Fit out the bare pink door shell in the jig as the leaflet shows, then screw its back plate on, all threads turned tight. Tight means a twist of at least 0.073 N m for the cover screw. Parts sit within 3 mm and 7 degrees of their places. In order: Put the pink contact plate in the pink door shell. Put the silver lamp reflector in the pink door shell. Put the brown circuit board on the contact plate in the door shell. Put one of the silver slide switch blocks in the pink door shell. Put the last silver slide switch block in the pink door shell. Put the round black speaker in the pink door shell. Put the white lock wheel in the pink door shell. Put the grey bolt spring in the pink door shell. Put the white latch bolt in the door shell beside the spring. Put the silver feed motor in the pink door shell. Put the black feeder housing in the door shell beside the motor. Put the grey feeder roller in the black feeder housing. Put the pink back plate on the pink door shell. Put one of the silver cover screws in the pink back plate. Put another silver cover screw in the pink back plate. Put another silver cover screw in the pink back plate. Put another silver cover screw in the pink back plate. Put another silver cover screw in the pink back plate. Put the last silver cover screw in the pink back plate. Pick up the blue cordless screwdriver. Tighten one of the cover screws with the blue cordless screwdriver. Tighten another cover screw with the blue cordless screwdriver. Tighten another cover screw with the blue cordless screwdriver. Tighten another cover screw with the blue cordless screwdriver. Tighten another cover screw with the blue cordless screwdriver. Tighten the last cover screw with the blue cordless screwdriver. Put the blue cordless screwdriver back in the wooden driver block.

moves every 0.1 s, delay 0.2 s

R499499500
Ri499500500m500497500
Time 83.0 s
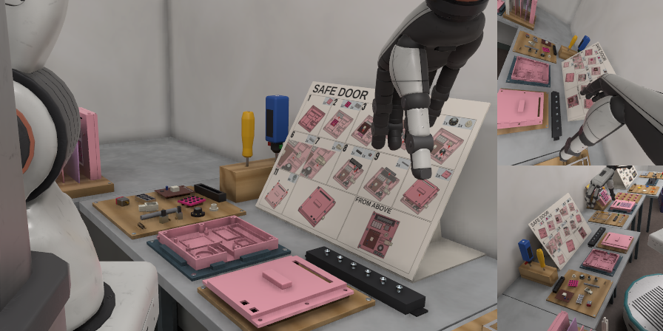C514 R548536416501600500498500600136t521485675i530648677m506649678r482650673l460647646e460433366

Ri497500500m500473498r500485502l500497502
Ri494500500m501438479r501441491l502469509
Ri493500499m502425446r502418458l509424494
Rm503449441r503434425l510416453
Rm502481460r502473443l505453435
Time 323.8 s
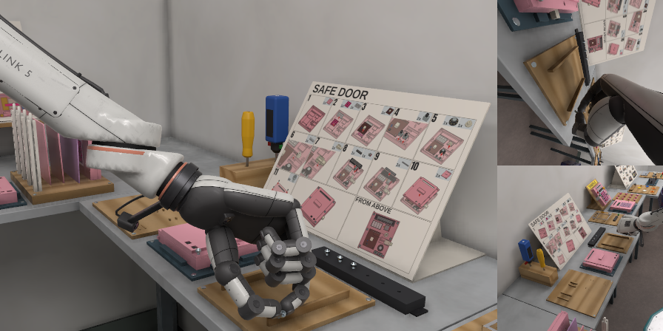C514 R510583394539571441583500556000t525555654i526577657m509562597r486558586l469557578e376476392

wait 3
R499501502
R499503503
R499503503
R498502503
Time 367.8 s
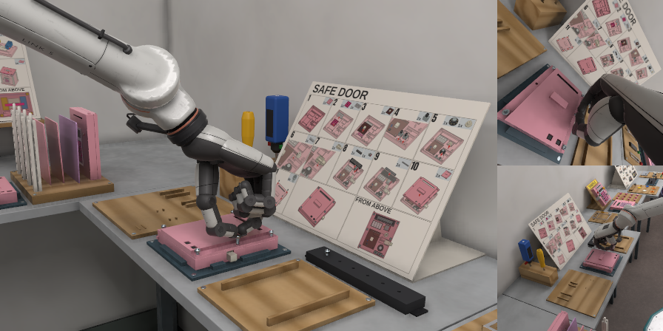C514 R496581450512597481583500556000t525555655i526577658m509562600r486558589l470556580e379476396

R499502500
R499502500
R499502499
R499502499
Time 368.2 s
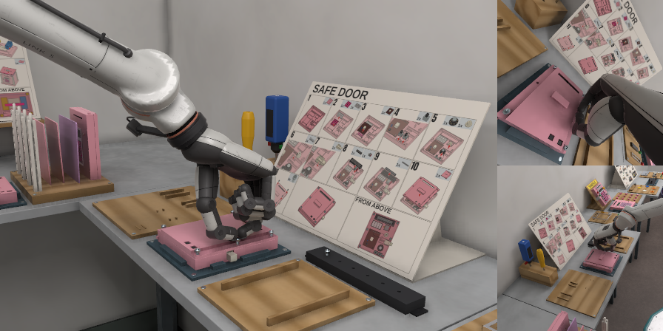C514 R496582450512597481583500556000t525555655i526577658m509562600r486558589l470556580e379476396

R499499500
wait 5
Rt500502499
Rt500501500i500499500
Rt500499500i500501500
hold
Rt500498500i500502500
Rt500496500i499506500m500500502r500500502l500500502
Ri499505499m500500503r500500503
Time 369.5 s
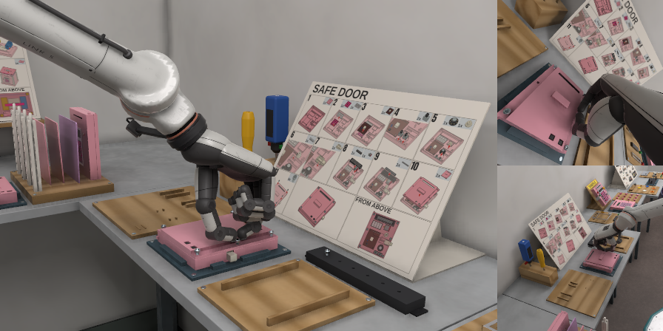C514 R495582450512597481583500556000t524554655i526578658m509562600r486558589l470556580e379476396

Rm499500503r500500503l500500502
Rm499500503r500500503l500500502
Rr500499502
Ri500499500l501499501
Ri500499500l501499501
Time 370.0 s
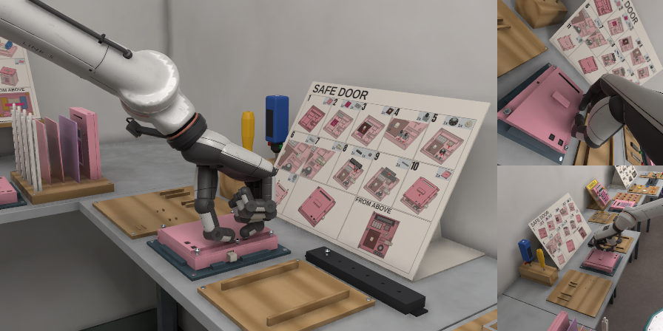C514 R495582450512597481583500556001t524550655i525583657m509561605r486557594l470555584e379476396

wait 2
R500498500
R501495500i501499500
R507492499
R515491498
R527493497i499500500
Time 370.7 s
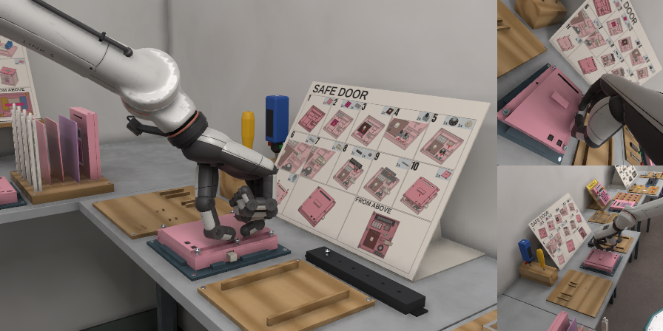C514 R497580450513597481583500556001t524550655i526583657m509561605r486557594l470555584e379476396

R538494497
R546497496
R551499496
R548501496
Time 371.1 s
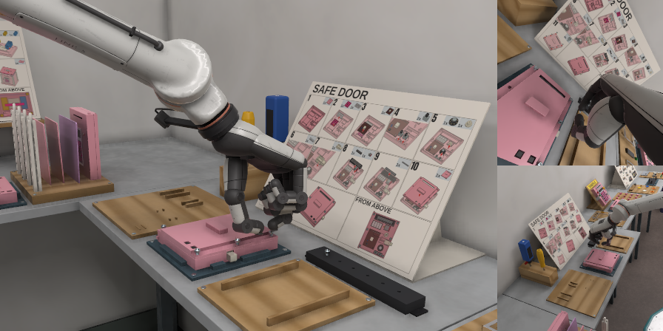C514 R512578449512598481583501556001t524550655i526583657m509561605r486557594l470555584e391479400

R538502496
R527501497i501500500
R515501499
R506500499
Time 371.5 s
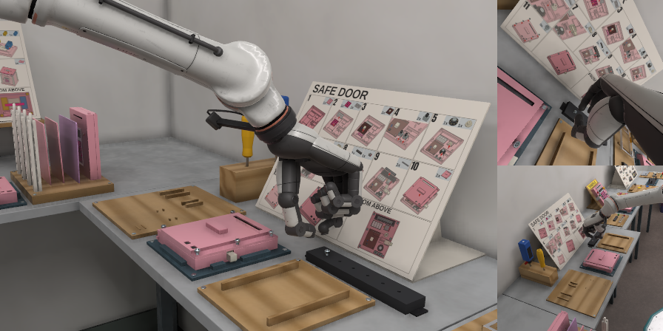C514 R531579447511598481583502556001t524550655i526583657m509561605r486557594l470555584e405485404

Ri499500500
R499499500
hold
hold
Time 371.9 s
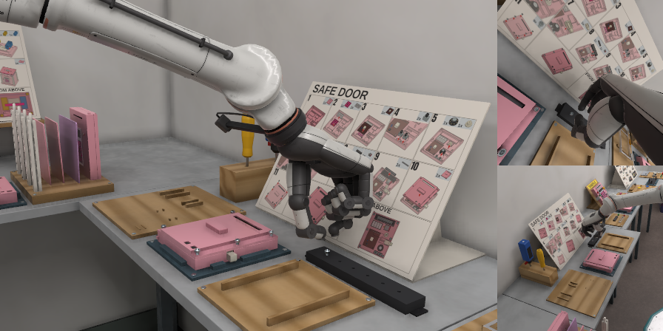C514 R532579447512597481583500556001t524550655i526583657m509561605r486557594l470555584e406486404

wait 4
R499501500
R499504501
R500507502
R500509502
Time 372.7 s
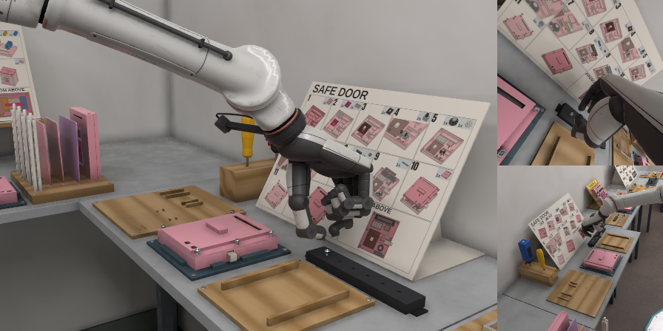C514 R532580447512597481583500556001t524550655i526583657m509561605r486557594l470555584e406486404

R499510501i501500500
R499509501
R500506500
R500503500i499500500
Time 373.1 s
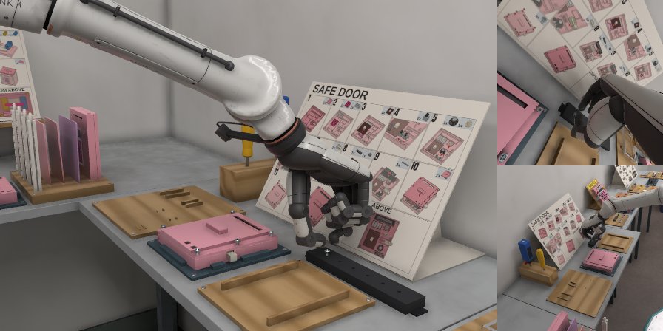C514 R532584448512597481583500556001t524550655i526583657m509561605r486557594l470555584e408487405

hold
hold
R499499499500500499500
hold
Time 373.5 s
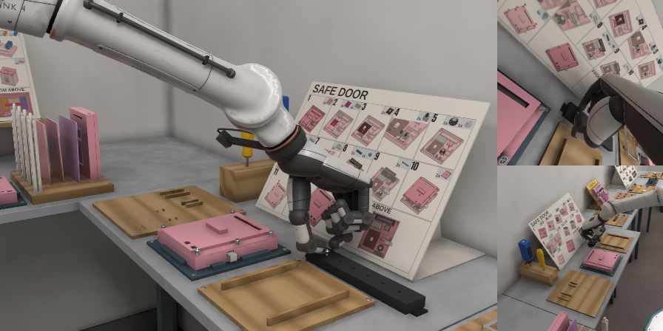C514 R532586448512597481583500556001t524550655i526583657m509561605r486557594l470555584e408487405

R499499500
hold
R499499500t500503500i500496500
Rt500505500i500494500
Rt500505500
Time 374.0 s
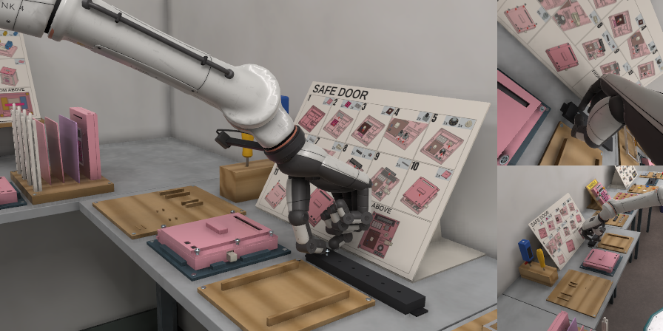C514 R532586448513597481583500556001t524550655i526583657m509561605r486557594l470555584e408487405

Rt500504500i501494499
Rt500504500i501495499
Rt500500499i500498499
Rt500501498i500498498m500501499r500500498l500500499
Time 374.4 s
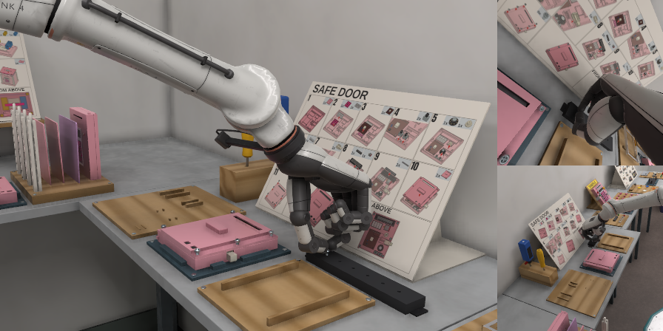C514 R532586448513597481583500556000t524555656i526578658m509561605r486557594l470555584e408487405

R499499500m500501497r500501497l500501497
R499496500m500500496r500501497
R499493500m500500497r500501497l501501498
R499489500
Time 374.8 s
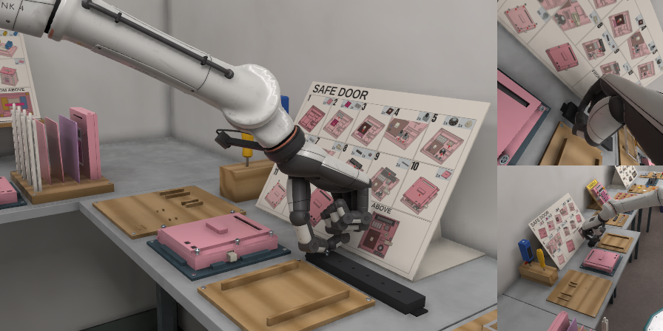C514 R532585448513597481583500556000t524555655i526577657m509562602r486558591l470556582e407487405

R499486500
R497483501
R490483504
R481486509
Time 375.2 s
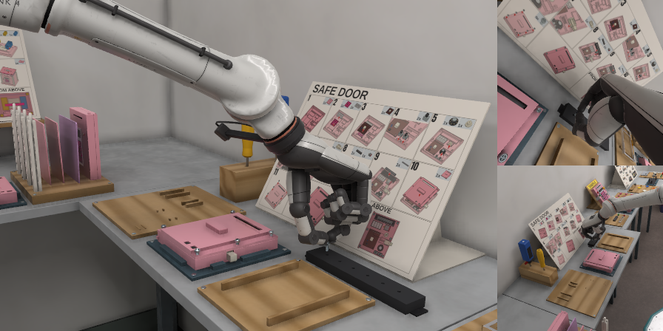C514 R532580448513597481583500556000t524555655i526577657m509562600r486558589l470557581e406486404

R469490516
R458494521
R449498525
R445500527500500501500
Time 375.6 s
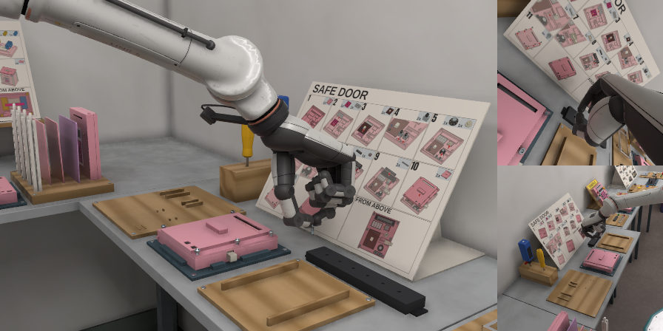C514 R519575454514597482583499556000t524555655i526577657m509562600r486558589l470557581e396481403

R443501529
R444501528
R447502526
R451503524
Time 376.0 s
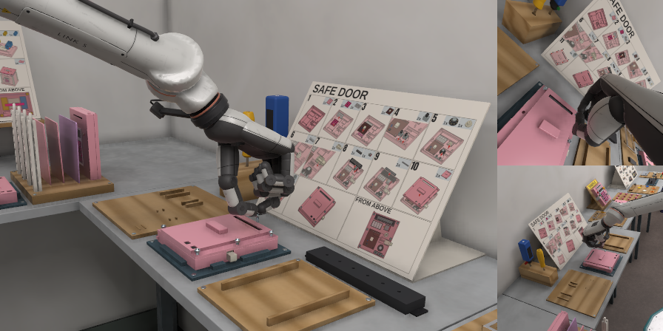C514 R498576465514597482583498556000t524555655i526577657m509562600r486558589l470557581e382477401

R462504519
R473506513
R485506508
R494504503
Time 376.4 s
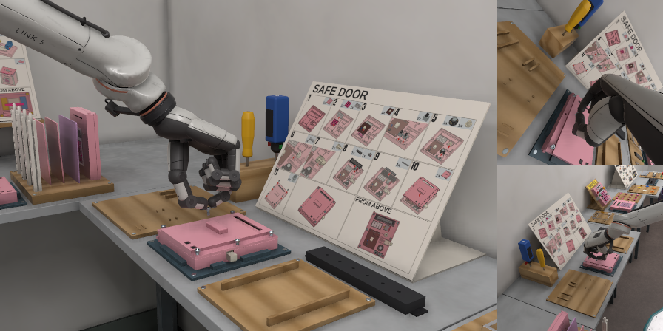C514 R479577475514597482583498555000t524555655i526577657m509562600r486558589l470557581e375476398

R499502500
hold
hold
hold
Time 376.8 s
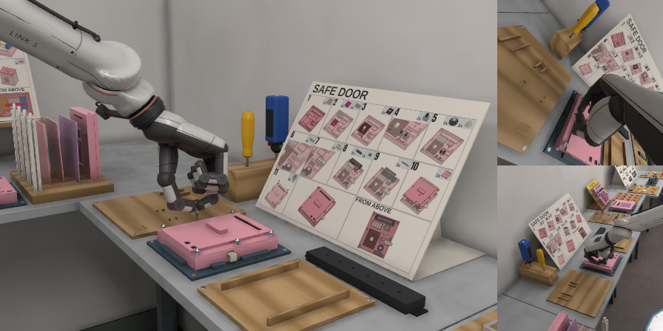C514 R477579476513597482583499556000t524555655i526577657m509562600r486558589l470557581e375476399

hold
hold
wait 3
R501500500501500501500
R503501499502500502500
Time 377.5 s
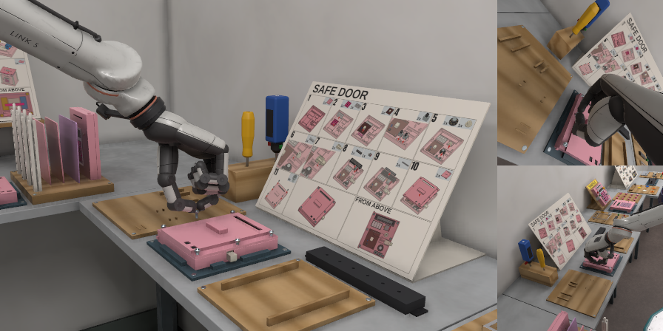C514 R477579476513597482583500556000t524555655i526577657m509562600r486558589l470557581e375476399

R505502499503500502500
R504502499503500502500
R502502499502500501500
R500502499
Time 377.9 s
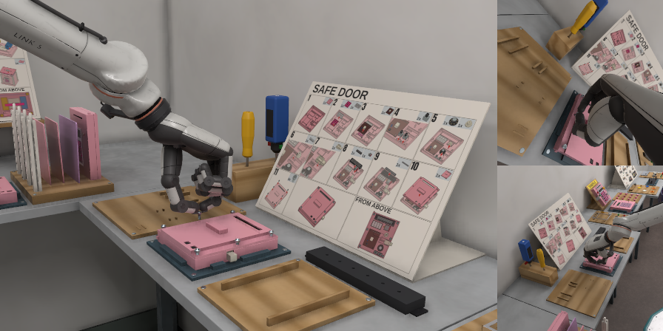C514 R478580476509598485583500555000t524555655i526577657m509562600r486558589l470557581e377476399

R499503500
R500503500
R500502499
R499501499
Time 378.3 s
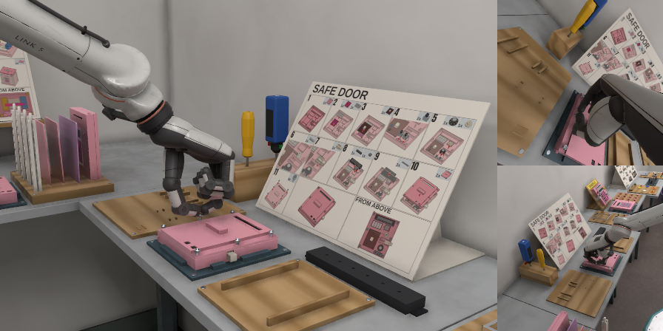C514 R478581476510599486583500556000t524555655i526577657m509562600r486558589l470557581e377476399

R499502500
R500503500
R499499500t501501499m500500499l500500499
hold
